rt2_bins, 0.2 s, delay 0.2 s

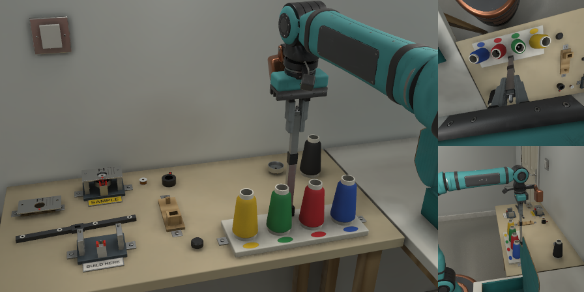R 573 -111 250, 0 0 -100, 31 95 0, 15. Camera -184 581 734, 74 -48 -47, -54 -84 1

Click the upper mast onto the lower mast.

0 128 128 130 128 128 128 255
